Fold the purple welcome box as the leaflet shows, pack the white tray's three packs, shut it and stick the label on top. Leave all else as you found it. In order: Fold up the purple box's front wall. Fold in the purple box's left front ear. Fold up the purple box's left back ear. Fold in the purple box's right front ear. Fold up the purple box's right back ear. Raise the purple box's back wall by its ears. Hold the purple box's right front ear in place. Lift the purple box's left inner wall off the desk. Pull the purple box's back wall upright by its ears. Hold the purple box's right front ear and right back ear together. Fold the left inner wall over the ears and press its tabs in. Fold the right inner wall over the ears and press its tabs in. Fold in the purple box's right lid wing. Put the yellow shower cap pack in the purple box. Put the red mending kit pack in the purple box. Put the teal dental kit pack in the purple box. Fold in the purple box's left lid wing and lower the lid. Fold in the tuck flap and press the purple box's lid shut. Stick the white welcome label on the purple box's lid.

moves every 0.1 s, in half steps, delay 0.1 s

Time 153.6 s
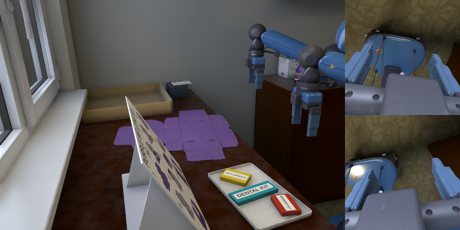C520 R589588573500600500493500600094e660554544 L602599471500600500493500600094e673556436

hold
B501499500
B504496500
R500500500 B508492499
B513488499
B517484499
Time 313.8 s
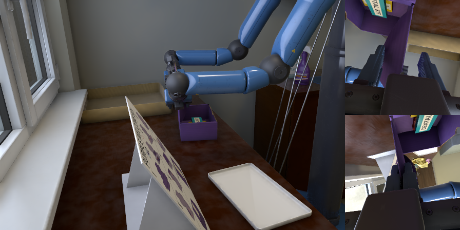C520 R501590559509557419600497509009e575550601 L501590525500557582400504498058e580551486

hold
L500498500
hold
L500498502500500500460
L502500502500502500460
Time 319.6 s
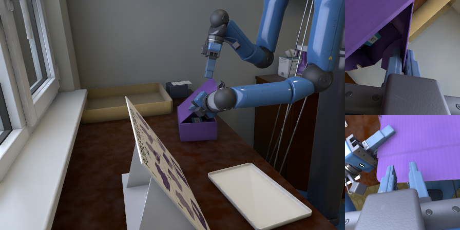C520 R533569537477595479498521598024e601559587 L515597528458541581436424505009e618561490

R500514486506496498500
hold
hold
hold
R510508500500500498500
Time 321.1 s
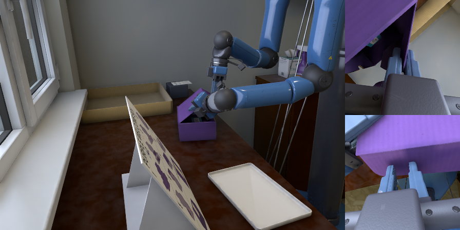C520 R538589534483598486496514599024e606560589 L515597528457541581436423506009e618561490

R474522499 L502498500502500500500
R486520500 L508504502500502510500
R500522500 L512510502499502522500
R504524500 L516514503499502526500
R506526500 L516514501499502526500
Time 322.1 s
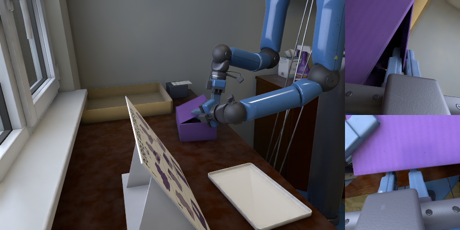C520 R537602534484598486496514599024e608560590 L517601528446527580462408505009e624561491

hold
R504474498
R508450500
R500444502
R486450506504500500500
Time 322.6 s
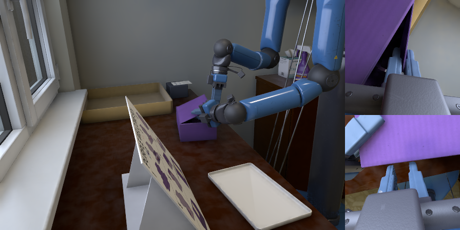C520 R538595534484598485496514599024e608560590 L517601528447527580462408505009e624561491

R465472515508500496500
R453496520512502494500
R459514519510502496500
R474520513506502498500
R486512508
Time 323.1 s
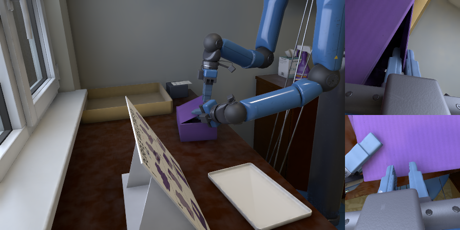C520 R529593538486599493497507600024e600558586 L517601528447527580462408505009e624561491

R496502502502500500500
hold
hold
L500500502500500500511
hold
hold
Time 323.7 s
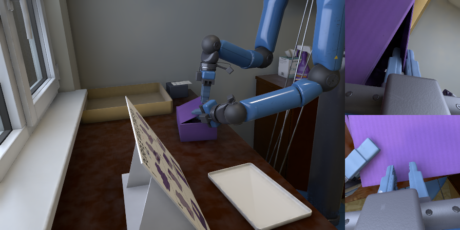C520 R528593539487599494497505600024e599558585 L517601528447526580462408505009e624561491

L500500500
L502498498
L508494490
L515490478
L521486465
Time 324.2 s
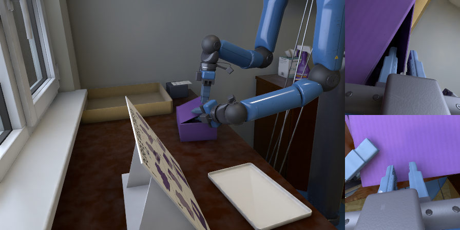C520 R528593539487599494497505600024e599558585 L518601527447527580462408505020e625561491

L527484457
L529482455
R502504500 L527482457496504500500
R506518500 L513484466472518499500
R512532500 L495486476448532496500
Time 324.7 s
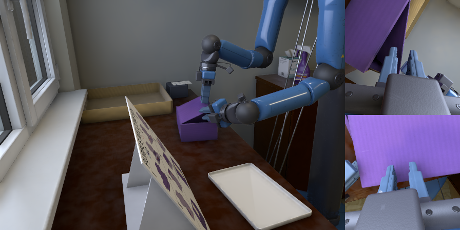C520 R528593539486599494497505600024e599558585 L525597516447528580462408507020e630561493

R512536500 L487488476436538496500
R508536500 L487488474434540496500
R506538500 L487486472434538496500
R506536500 L485486471434538496500
R504526500 L481488471436538496500
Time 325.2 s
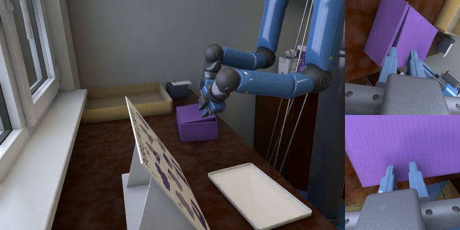C520 R531603539487599494497505600024e603559587 L523593508475572564473431567020e615561489

R502518500 L479488471438538496500
R500510500 L479492477446532496500
L483496483460522497500
L490498490480512497500
L496500496494504500500
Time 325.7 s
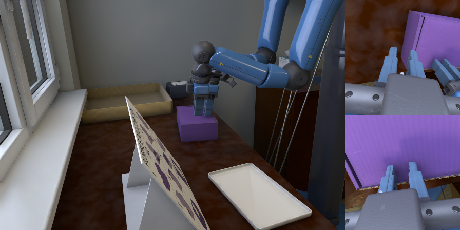C520 R531607539486599494497505600024e604559588 L518591502492597524497476597020e598558490

hold
hold
R500476504498500500517 L502500508500498500500
R499452516496502502500 L504500514500496500500
R498450552492510506500 L503498516500496500500
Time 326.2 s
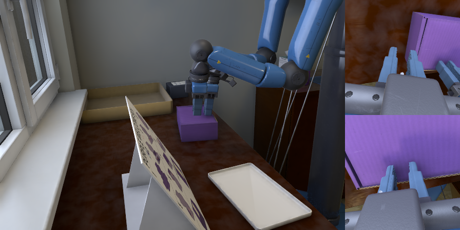C520 R531605539487599494497506600024e604559588 L517591502493598521498479598020e598558490

R501464590486516510500 L503498516
R500476608482520511500 L504500510500498500500
R500484612482520511500 L502500504
R498486612484520511500
R498488612484522511500
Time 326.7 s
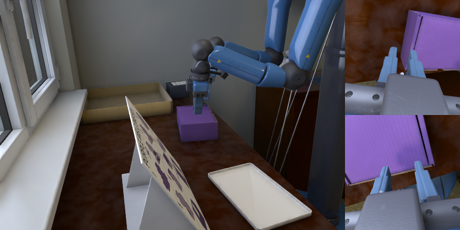C520 R531596562477596483510520597041e617561598 L518591505492598521496479598020e599558491

R498488612482522511500
R498486612482520511500
R498486614484520511500
R496488616484522511500
R496490614482522511500
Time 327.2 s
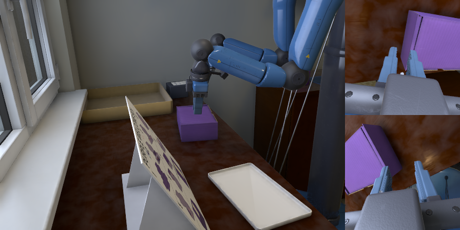C520 R531592590464589473524537590041e629561596 L518591504492598521496479598020e598558491

R496492614480524513500
R496494616478526513500
R496496618475528515500
R496498616475530515500
R496498618475530515500
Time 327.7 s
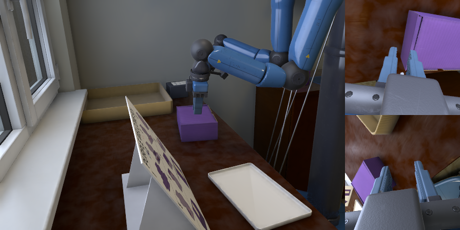C520 R530590625444575465538560570041e623561595 L518591504492598521496479598020e598558491

R496498618473530517500
R496498618473530517500
R496498618475530515500
R496498618475530515500
R498506618473532515500
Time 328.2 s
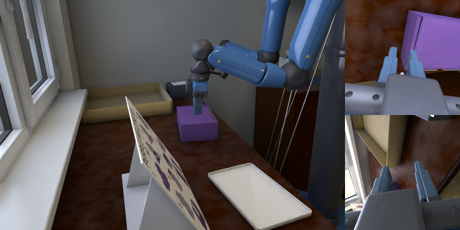C520 R529589658424556468543581540041e613561608 L518591505492598521496479598020e598558491

R498516612473532515500
R499524590478526513500
R500526562484520511500
R499516530492512506500
R500504508
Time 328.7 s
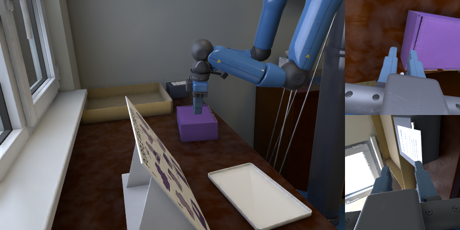C520 R529594685410538478537593509041e609557624 L518591505492598521496479598020e598558491

hold
R500500498
R498504498
R486522500500498500500
R472540499
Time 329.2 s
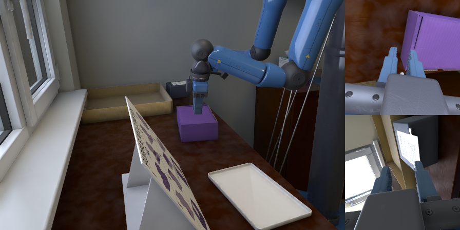C520 R529594686410537479537593508041e609557625 L518591504492598521496479598020e598558491

R466538497
R468530495
R470522493
R472512493
R484506495
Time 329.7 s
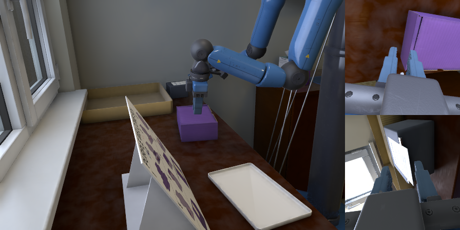C520 R520604685410537478536593508041e604555629 L518591505492598521496479598020e598558491

hold
hold
hold
R500498500
R500498500502500500460
hold
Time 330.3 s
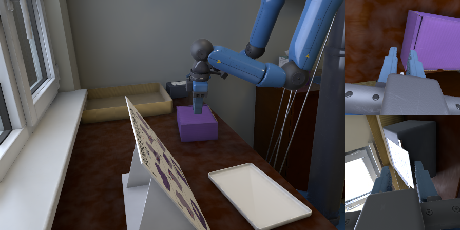C520 R518604684410537479537593508041e604554629 L518591505492598521496479598020e598558491

hold
hold
hold
hold
R500498500
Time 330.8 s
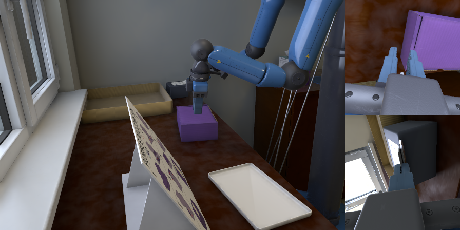C520 R518604684410538479536593509000e604554629 L518591505492598521496479598020e598558491

R500490500500500496500
R498480498500500494500
R496476498502500494500
R496476498502500494500
R494470498
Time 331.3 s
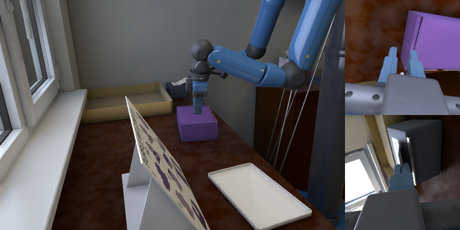C520 R517600684411542479541591510000e604555627 L518591505492598521496479598020e598558491

R492464498
R492464498
R490462494
R477448467
R468440437500502500500
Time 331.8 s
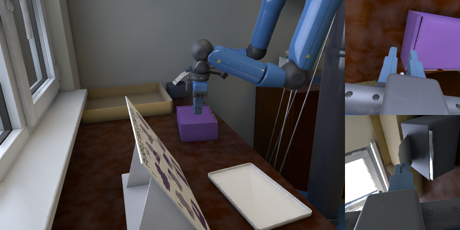C520 R515592683412543480541591510000e604556625 L518591505492598521496479598020e598558491

R469460407500504500500
R474484387500504502500
R478496379500504502500
R480500379500504500500
R484500379498504500500
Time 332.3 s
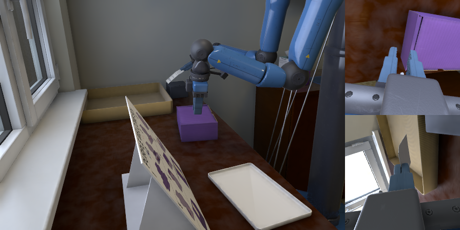C520 R507583654411543483542590508000e611561607 L518591504492598521496479598020e598558491

R490500380498504502500
R496500380500504502500
R500500382500504500500
R504500382500504500500
R510500382500504502500
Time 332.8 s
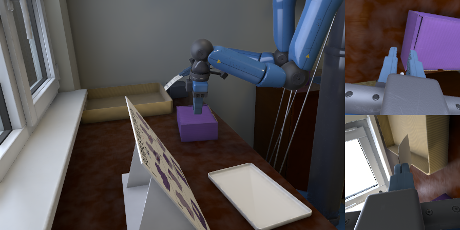C520 R505583621411543487543590506000e627561593 L518591505492598521496479598020e598558491

R516500384500504502500
R518500387500504500500
R522500391498504500500
R525500397498504500500
R527500399500504500500
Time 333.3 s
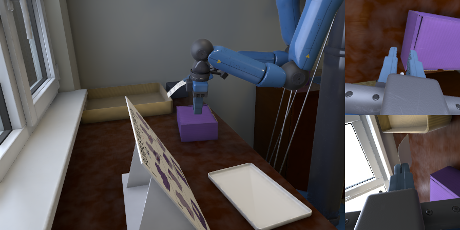C520 R510583589410543491542590504000e642558599 L518591505492598521496479598020e598558491

R529502399500504500500
R533502395498504500500
R538506389
R542512391500502500500
R543516411
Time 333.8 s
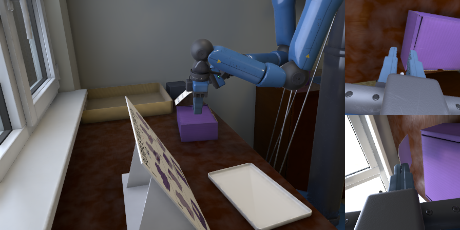C520 R520584560410543495542591503000e637558611 L518591505492598521496479598020e598558491

R536514437498500500500
R519508471
R506504494
hold
R500500500
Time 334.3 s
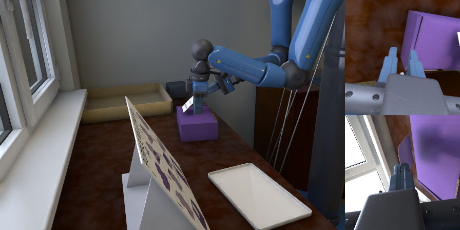C520 R526587548410542495542591502000e630559612 L518591505492598521496479598020e598558491

R498502500 L500500500500500500515
R498514502
R500524506500502500500 L500500506
R504524506 L495502526496500500500
R508524504 L486506548492500500500
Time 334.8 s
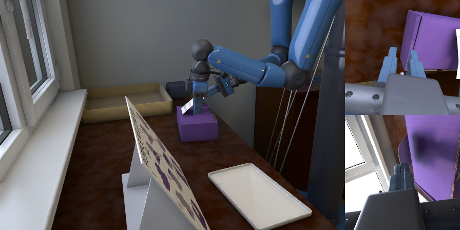C520 R526590549410542496542591502000e631559612 L518591506492598520496479598029e598558491

R512524504 L482508569488500498500
R512524502 L477510585486500498500
R512524500 L475510589484500499500
R512524500 L477510587484500499500
R510524500 L479516587486500498500
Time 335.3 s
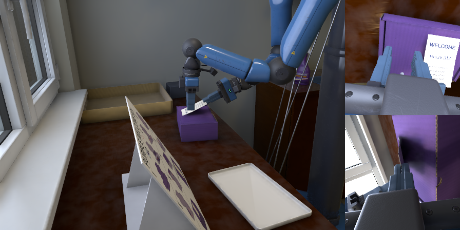C520 R529597550410542496542591502000e631559614 L512594527494600507496493600035e591555499

R508524500 L485526586490500498500
R504520500 L493542578494500500500
R502514500 L500550562
L503536532
L502522508
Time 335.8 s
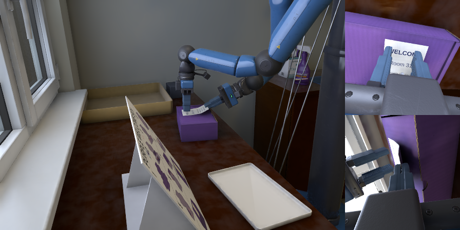C520 R530602550410542496542591502000e631559614 L509603547495600499496500600035e583550510

L500516500
L500514498
hold
hold
R500500500500500500514 L500506498500500500500
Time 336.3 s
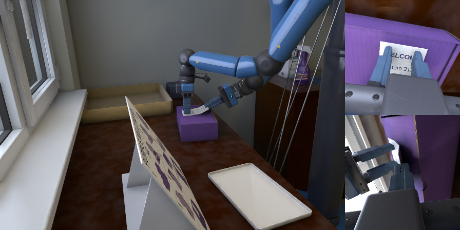C520 R530602550409542496542591502000e631559614 L509606548495600500496500600035e583550511

hold
hold
hold
hold
R510494500
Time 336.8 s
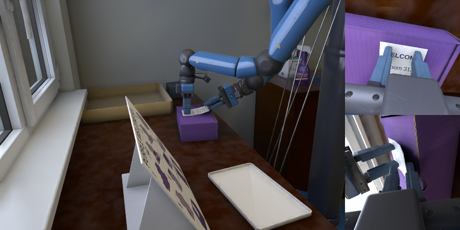C520 R530602550409542496542591502014e631559614 L509607548495600500496500600035e583550511

R524486501
R530482501
R530480501
R515480519504492496500 L506500498
R495480544508482492500 L514494498
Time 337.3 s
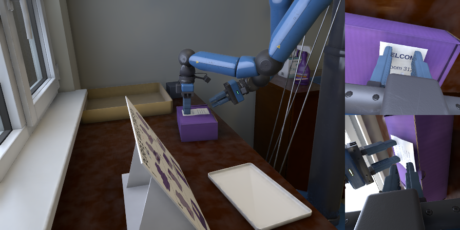C520 R536599550409542496542591502014e631558619 L509607548495600500496500600035e583550511

R482480557510476490500 L520486501
R482480557510476490500 L522486501
R480482547510478492500 L522492501
R477484539508480494500 L522498501
R475488537508482494500 L520502501
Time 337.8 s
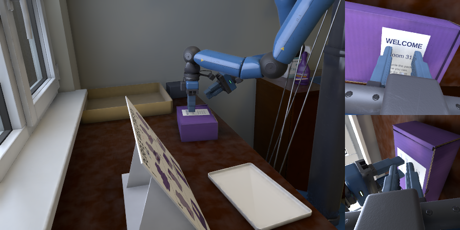C520 R532593565416552481548585520014e648554618 L515604548495600500496500600035e587552509

R475490537508482492500 L520502501
R471488541510480492500 L516504501
R463486545510476490500 L508512500
R458486549512474490500 L502516500
R458484549512474490500 L500514500
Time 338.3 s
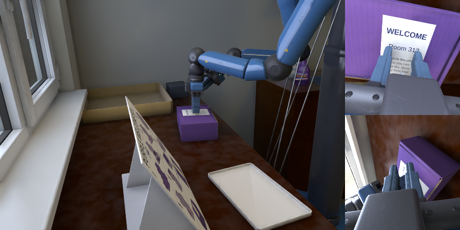C520 R523590577426560470549579537014e648556602 L519606548495600500496500600035e591554508

R460486549510474490500 L500508500
R467490543508478492500 L504502500
R481494523506488494500 L516492501
L532484501
L546486502
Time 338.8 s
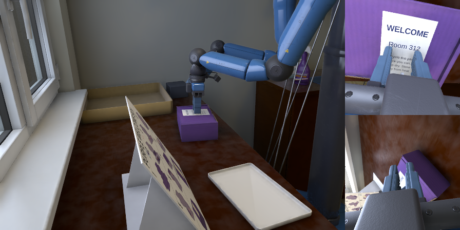C520 R515587587436567462546573551014e631560596 L521606548495600500496500600035e592555508

L546498501
L526514501
L506522500
L498514502
L498498500
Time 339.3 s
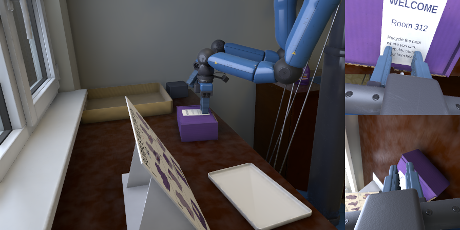C520 R515587586436567463546573551014e631560596 L529607548495600500496500600035e599557505

L498474500
L498448488
L499434456
L498436424
L495448406
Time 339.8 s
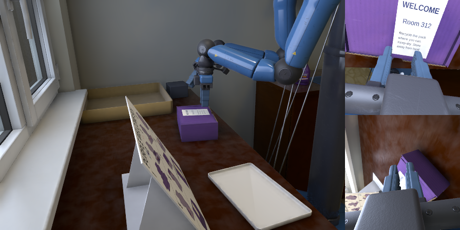C520 R515587587436567463546573551014e631560596 L528596542495600500496499600035e599557504

L495462402500500502500
L497472418500500506500
L498480442500500506500
L499490472500500504500
hold
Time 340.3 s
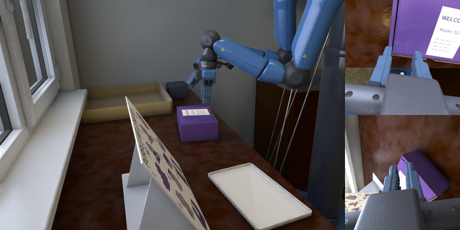C520 R515587586436567463546573551014e631560596 L527587521491600501496498600035e603559497

hold
hold
hold
hold
hold
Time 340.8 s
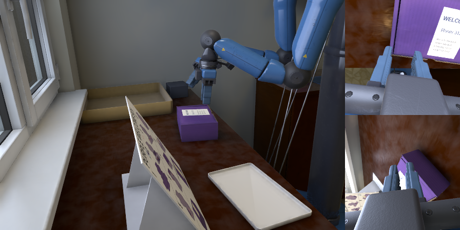C520 R515587586436567463546573551014e631560596 L527587521491600501496499600035e603559497

hold
hold
hold
hold
hold
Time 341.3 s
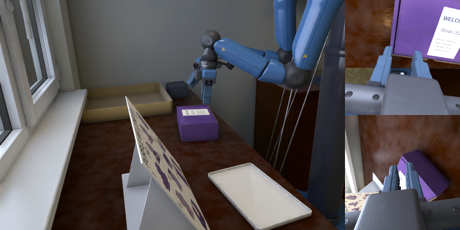C520 R515587586436567463546573551014e631560596 L527587521491600501496499600035e603559497

done
